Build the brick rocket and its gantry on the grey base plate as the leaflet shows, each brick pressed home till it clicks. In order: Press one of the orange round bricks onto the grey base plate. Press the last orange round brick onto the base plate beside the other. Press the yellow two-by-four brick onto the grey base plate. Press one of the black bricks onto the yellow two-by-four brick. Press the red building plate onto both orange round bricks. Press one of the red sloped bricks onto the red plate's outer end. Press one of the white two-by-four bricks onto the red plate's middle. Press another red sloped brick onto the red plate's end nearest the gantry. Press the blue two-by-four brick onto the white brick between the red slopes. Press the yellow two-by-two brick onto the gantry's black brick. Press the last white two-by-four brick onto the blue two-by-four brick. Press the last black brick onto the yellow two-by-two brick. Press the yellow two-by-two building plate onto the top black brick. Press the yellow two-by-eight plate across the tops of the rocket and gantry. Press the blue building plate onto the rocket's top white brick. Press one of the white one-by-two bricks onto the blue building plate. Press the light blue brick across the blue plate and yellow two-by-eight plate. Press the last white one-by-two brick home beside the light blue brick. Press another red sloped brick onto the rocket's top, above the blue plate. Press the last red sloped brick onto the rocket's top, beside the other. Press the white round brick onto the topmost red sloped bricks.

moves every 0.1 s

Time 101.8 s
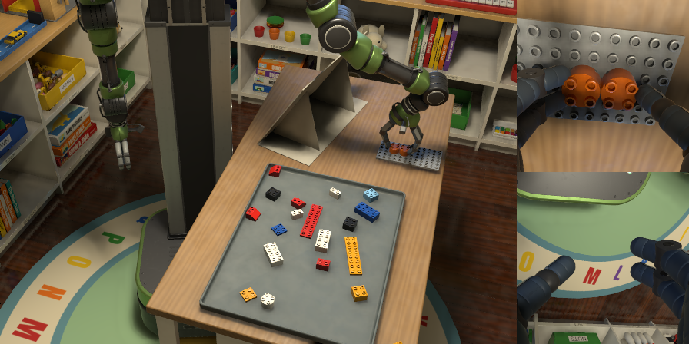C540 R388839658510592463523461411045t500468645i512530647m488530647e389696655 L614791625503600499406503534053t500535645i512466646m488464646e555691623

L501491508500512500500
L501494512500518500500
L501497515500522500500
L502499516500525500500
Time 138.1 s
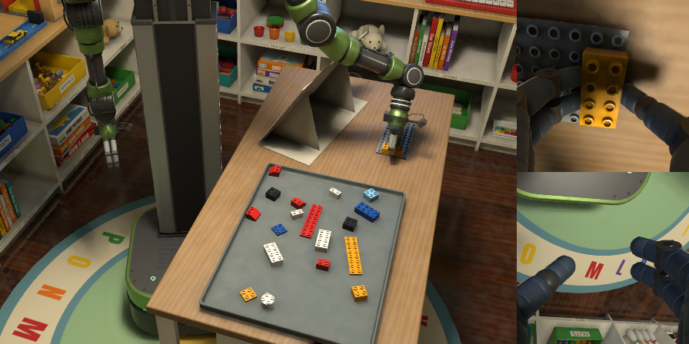C540 R378839660510592463524461411045t500468645i512530647m488530647e379696657 L610794628503600504467505406025t500520644i512478646m488478646e542692633

hold
L499520499
hold
hold
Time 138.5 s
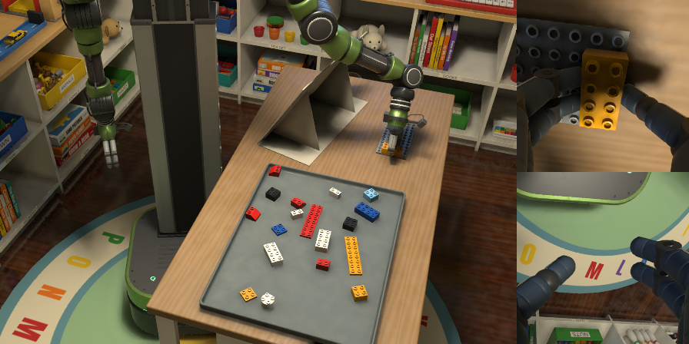C540 R377839660510592463524461411045t500468645i512530647m488530647e379696657 L610795628504600505467506406025t500520643i512478645m488478645e544691633

hold
hold
L499510499
L499502499t500480492i500517495m500516496
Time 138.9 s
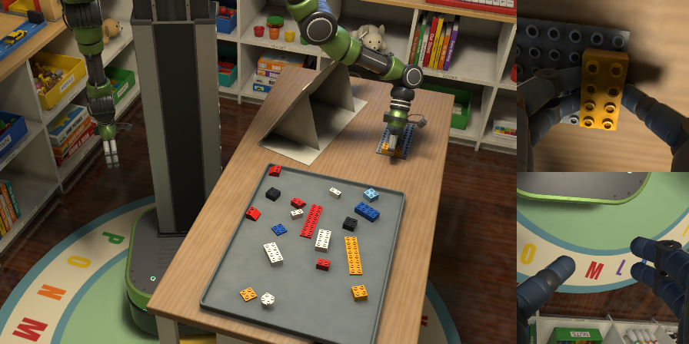C540 R378839660510592463524461411045t500468645i512530647m488530647e379696657 L610795628504600505467506406025t500520643i512478645m488478645e544692633

L499500499t500493498i500506499m500506499
L499500500t500501500i500500499m500500499
Lt500502500i500499500m500499500
Lt500503500i500498500m500498500
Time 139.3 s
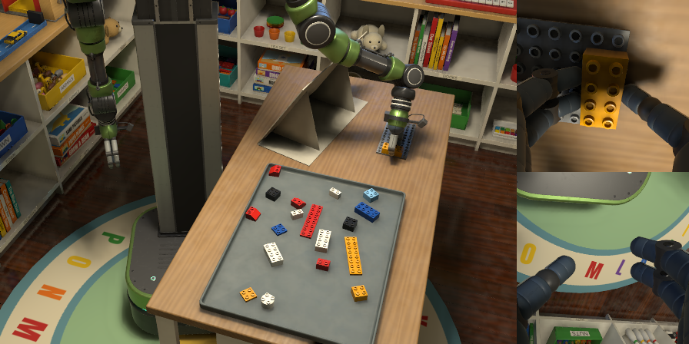C540 R378839660510592463524461411045t500468645i512530647m488530647e379696658 L610795628503600505467505406030t500523643i512476645m488476645e541694633

Li500499500
L499499499t500503500i500496500m500497500
L499489499t500505501i500495500m500495500
L498478498500502500500t500506502i500495501m500495501
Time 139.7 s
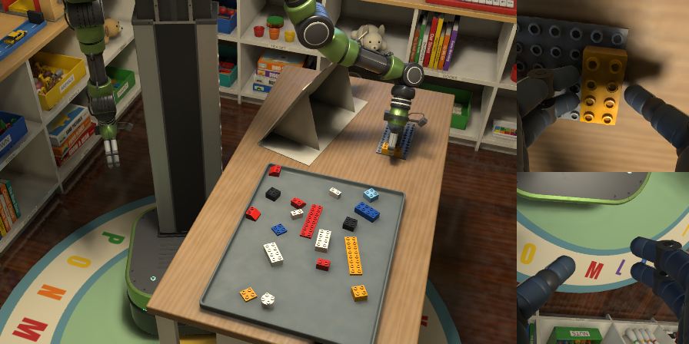C540 R378839660510592463524461411045t500468645i512530647m488530647e379696657 L610793627503600504467505406038t500527644i512472645m488472645e540694633

L494476493500507500500t500505502
L488480486500514500500i500498501m500498501
L480488477500524500500
L473493469500532500500t500501500i500499500
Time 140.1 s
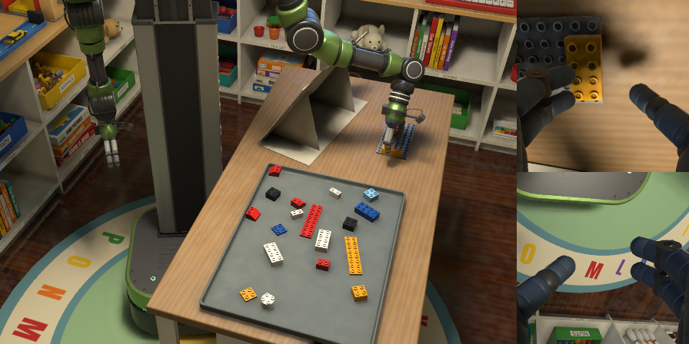C540 R378839660510592463524461411045t500468645i512530647m488530647e379696657 L605786623504600504450505413044t500531645i512470646m488470646e533697631

L467496464500538501500t500501500
L463496461500542501500
L460497461500544501500
L458497462500544501500
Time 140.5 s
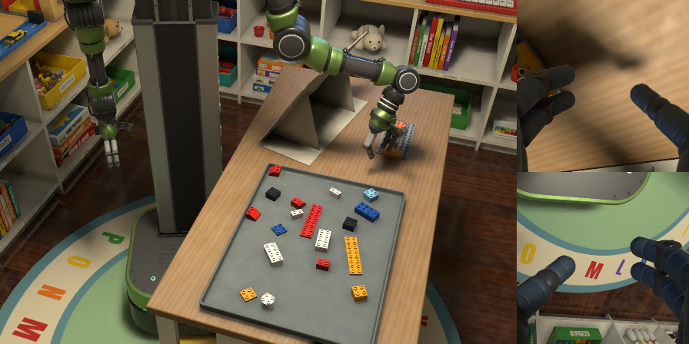C540 R378839660510592463524461411045t500468645i512530647m488530647e379696657 L594785611505600502417505445045t500532645i512469646m488470646e525700626

L457497464500544499500
L456496465500544496500
L454497467500544493500
L454497469500543491500
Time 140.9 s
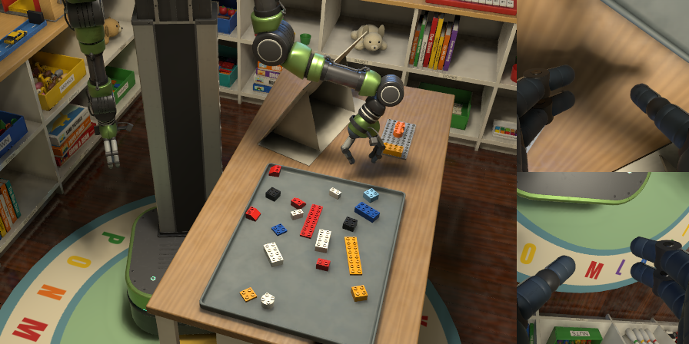C540 R378839660510592463524461411045t500468645i512530647m488530647e379696657 L579783600510599499401510491045t500532645i512469646m488470646e513702624

L454497471500544491500
L454497473500544492500
L455499475500545494500
L455500477501545497500
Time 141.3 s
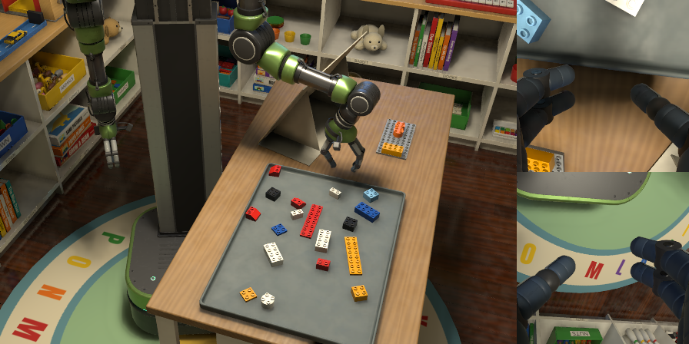C540 R378839660510592463524461411045t500468645i512530647m488530647e379696657 L564782591517598492410519539045t500532645i512469646m488470646e499704628

L455501478502545499500
L455502479502545500500
L455502481503546501500
L455503482504546502500
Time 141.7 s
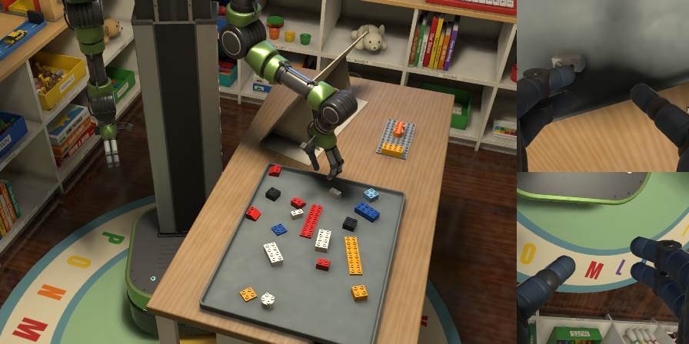C540 R378839660510592463524461411045t500468645i512530647m488530647e379696657 L550782585511599487441517579045t500532645i512469646m488470646e492703633

L455502483506545503500
L455503484507545503500
L454503486507545503500
L454503487508545502500
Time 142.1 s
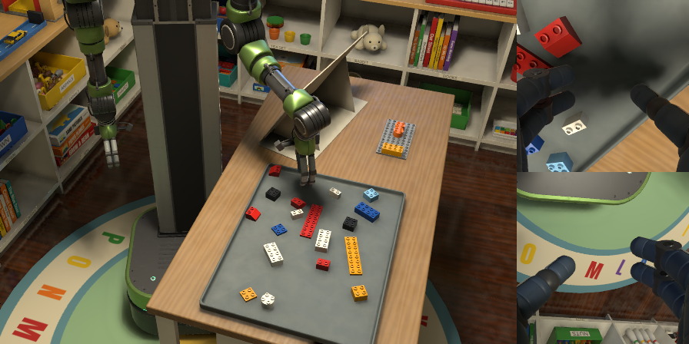C540 R378839660510592463524461411045t500468645i512530647m488530647e379696657 L535783580503600491486509599045t500532645i512469646m488470646e492703638

L454502488508545502500
L455502489507545501500
L457503492506543501500
L462504494504539501500
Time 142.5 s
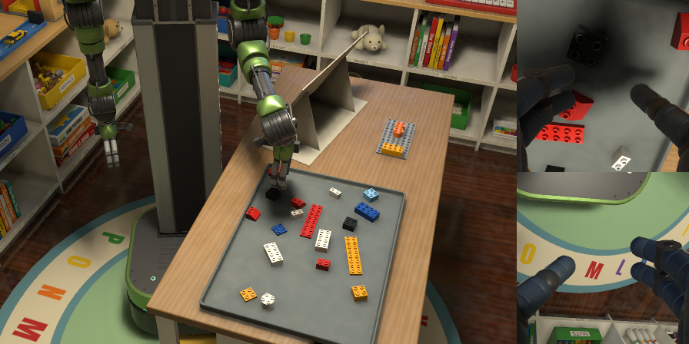C540 R378839660510592463524461411045t500468645i512530647m488530647e379696657 L520783578500600499535501594045t500532645i512469646m488470646e495703641

L469507496502532501500
L477511497500524500500
L486510498500515500500
hold
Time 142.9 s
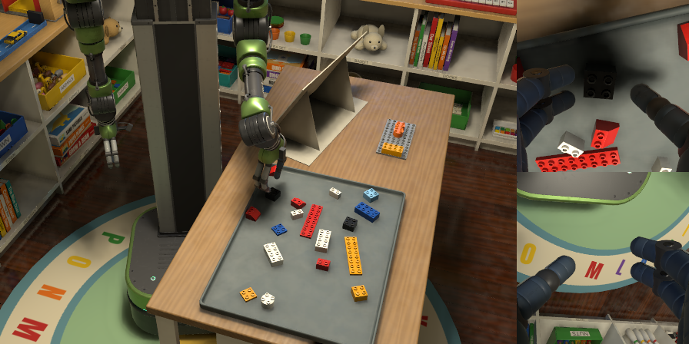C540 R378839660510592463524461411045t500468645i512530647m488530647e379696657 L513786577500600500558499581045t500532645i512469646m488470646e497702643

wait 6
L501501500
hold
hold
hold
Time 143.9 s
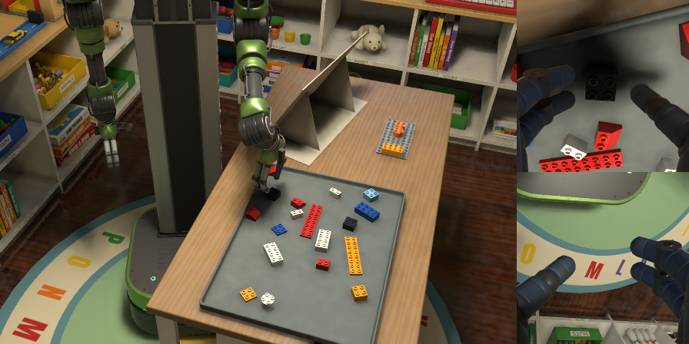C540 R378839660510592463524461411045t500468645i512530647m488530647e379696657 L513786577500600500559500581045t500532645i512469646m488470646e498702643

L504501497
L507502495500499500500
L508505494
L507510494500498500500
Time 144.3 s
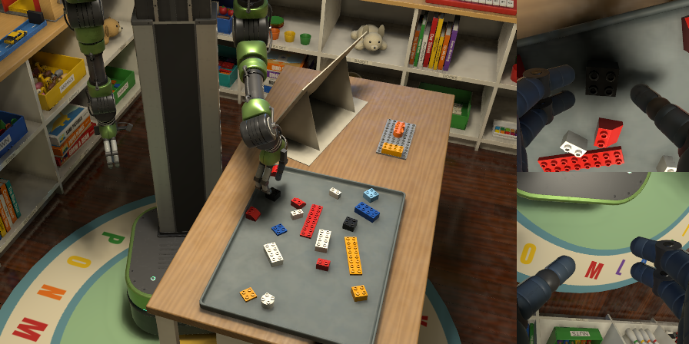C540 R378839660510592463524461411045t500468645i512530647m488530647e379696657 L514786576500600500559500581045t500532645i512469646m488470646e497702642

L505515496
L502518498
L501518499
L500515500t500496500i500504500m500504500
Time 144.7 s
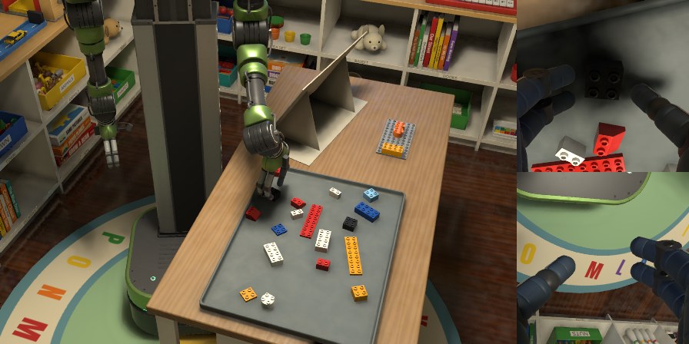C540 R378839660510592463524461411045t500468645i512530647m488530647e379696657 L515791575500600500558500582045t500532645i512469646m488470646e497703639

L500511500t500488500i500512500m500511500
Lt500488500m500511500
L500504500t500488500i500512500m500511500
Lt500495498i500503499m500503499
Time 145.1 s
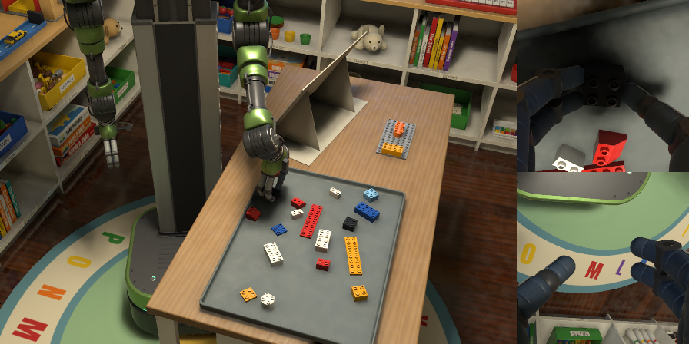C540 R378839660510592463524461411045t500468645i512530647m488530647e379696657 L515793575500600500558500582027t500523646i512478647m488478647e497703638

Lt500485493i500511496m500511496
Lt500474487i500519492m500519492
L500497500t500473486i500521491m500521491
L500487500t500473487i500523491m500523491
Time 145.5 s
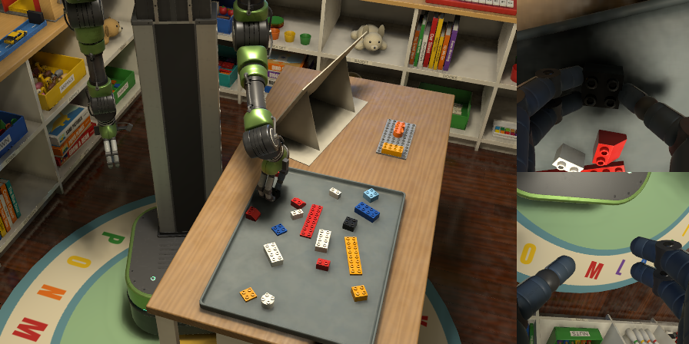C540 R378839660510592463524461411045t500468645i512530647m488530647e379696657 L515793575500600500558500582025t500520644i512478646m488478646e497703638

L500476500t500474488
L500467500i500524491m500524491
L500470500
L500480500
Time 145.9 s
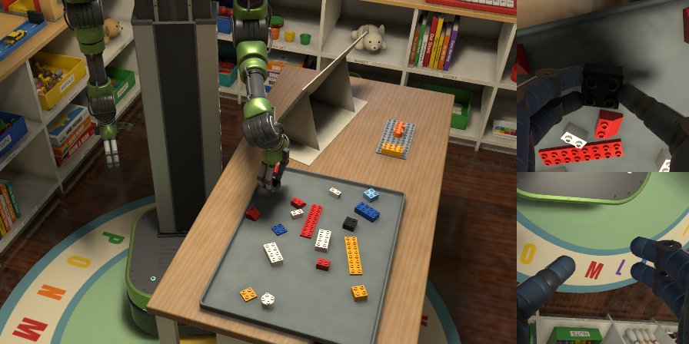C540 R378839660510592463524461411045t500468645i512530647m488530647e379696657 L515783575500600500558500582025t500520644i512478646m488478646e497703641

hold
hold
hold
hold
B502500500
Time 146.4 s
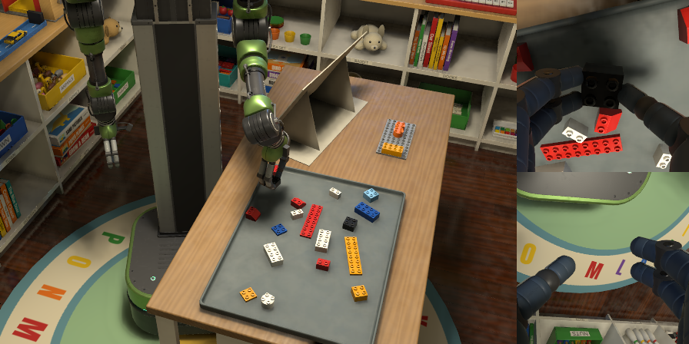C540 R378839660510592463524461411045t500468645i512530647m488530647e379696657 L515782575500600500558500582025t500520644i512478646m488478646e497702642

B509504500
B520509500
B528512500
B526510500
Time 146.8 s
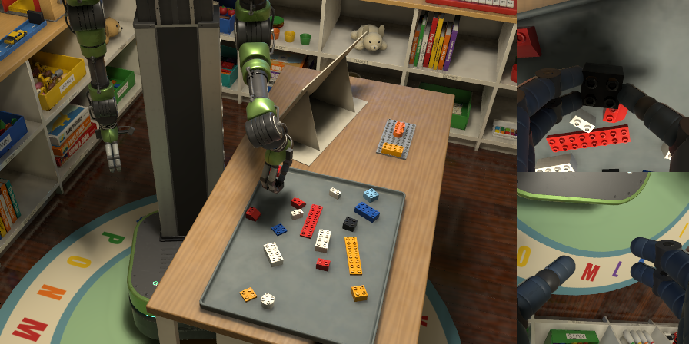C540 R381839654510592462524461411045t500468645i512530647m488530647e382696650 L518781568500600500558500582025t500520644i512478646m488478646e501702635

B515506500
hold
hold
hold
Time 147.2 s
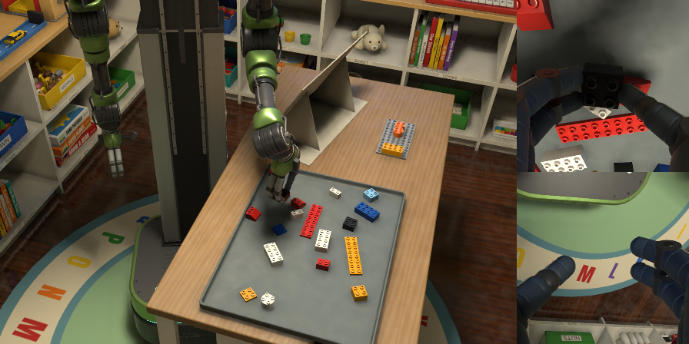C540 R384839649510592463524462411045t500468645i512530647m488530647e384696646 L521782563500600500558500582025t500520644i512478646m488478646e502702631

hold
Lt500475489i500524490m500524490
hold
hold
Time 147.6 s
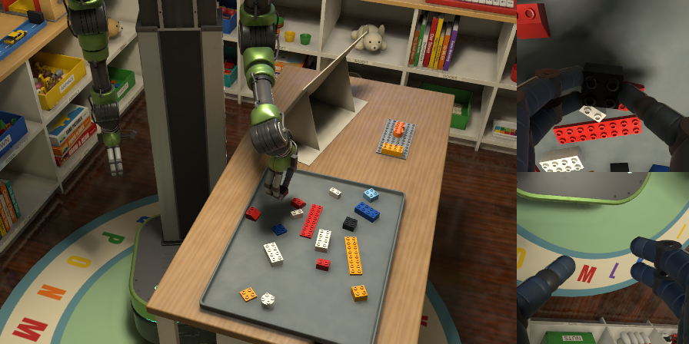C540 R383839650510592463524461411045t500468645i512530647m488530647e384696647 L520782564500600500558500582025t500520644i512478646m488478646e502702631

hold
hold
hold
hold
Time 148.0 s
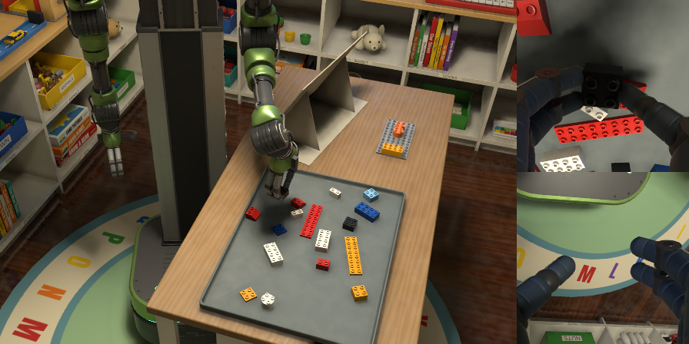C540 R383839649510592463524461411045t500468645i512530647m488530647e384696646 L521782564500600500558500582025t500520644i512478646m488478646e502702631

hold
hold
L510501507500494500500
L521501516500487500500
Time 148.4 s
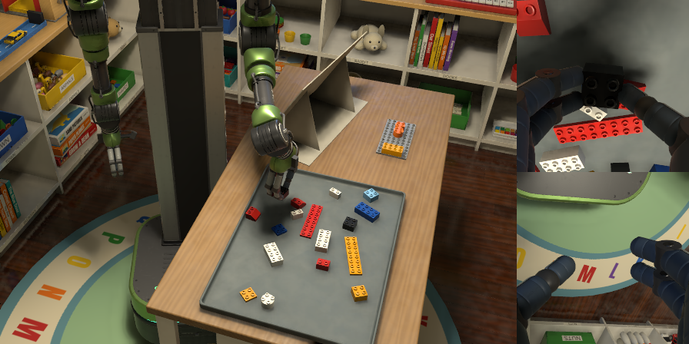C540 R383839649510592463524461411045t500468645i512530647m488530647e384696646 L521782564500600500557500582025t500520644i512478646m488478646e502702631

L535501527500479500500
L546500535499473500500
L553500541499468500500
L556500544500466500500
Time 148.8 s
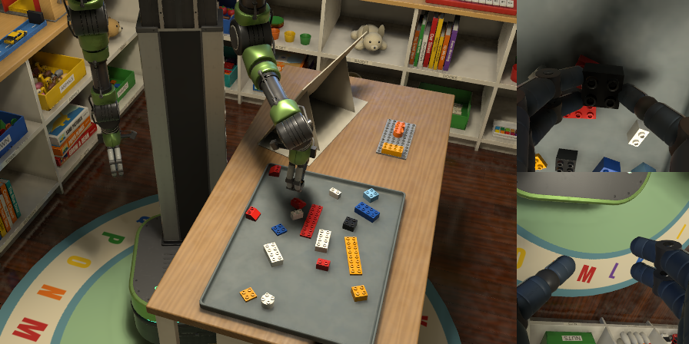C540 R383839649510592463524461411045t500468645i512530647m488530647e384696646 L535781573499600499533501595025t500520644i512478646m488478646e497702633

L557501545500465500500
L558501545500464499500
L559501545500464499500
L559500545501464499500
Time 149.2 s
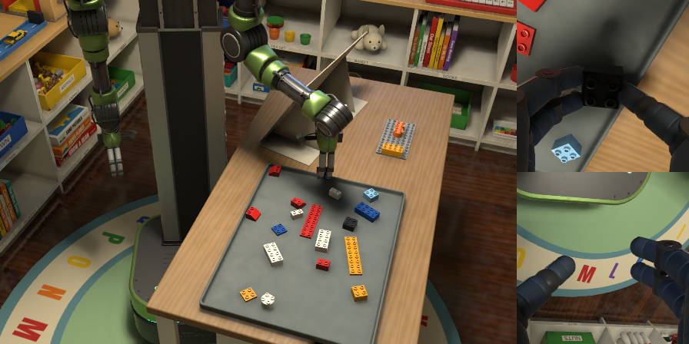C540 R383839649510592463524461411045t500468645i512530647m488530647e384696646 L553781587499600498494502600025t500520644i512478646m488478646e493703626

L559501546501465499500
L559501546501465499500
L559502546501464499500
L559502545501464499500
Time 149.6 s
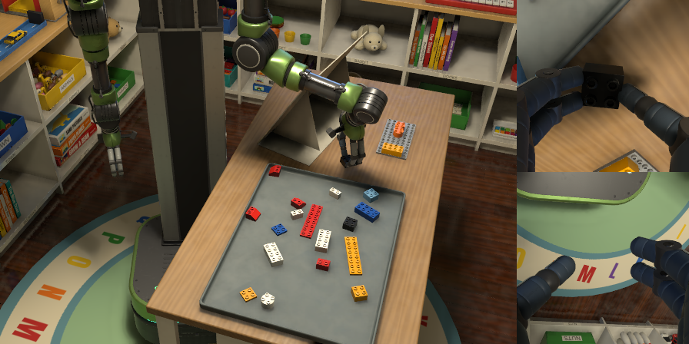C540 R383839649510592463524461411045t500468645i512530647m488530647e384696646 L572782601500600497456502590025t500520644i512478646m488478646e503704617

L559502546501464499500
L559502545500465499500t500476490i500525490m500524490
L558502545500465499500
L556502544500466499500
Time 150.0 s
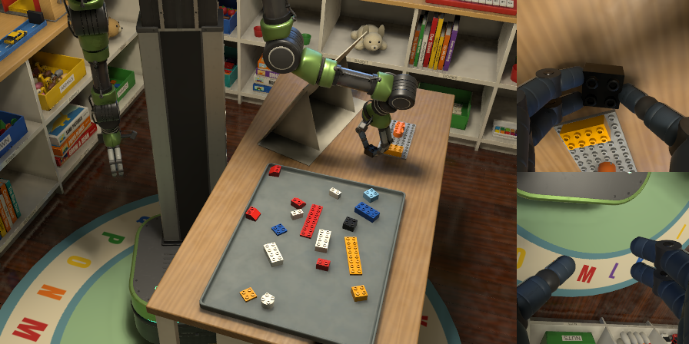C540 R383839649510592463524461411045t500468645i512530647m488530647e384696646 L592782615502600498425503566025t500521644i512478646m488478646e523702614

L550502539500469499500
L542503533500474500500
L530508524501481500500
L519512516501488500500
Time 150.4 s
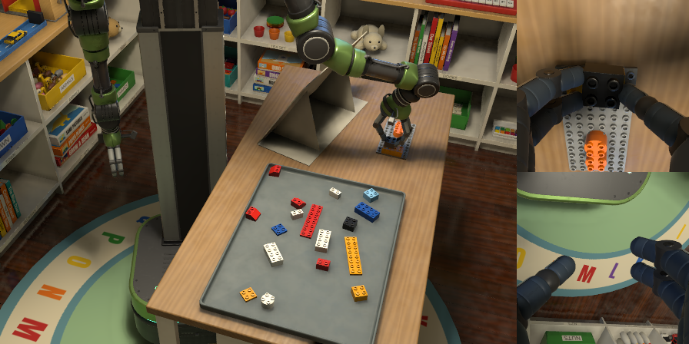C540 R384839649510592463524461411045t500468645i512530647m488530647e384696646 L607784626503600498408503539025t500521644i512478646m488478646e542695618

L509511508
L504507503500497499500
hold
L500501500
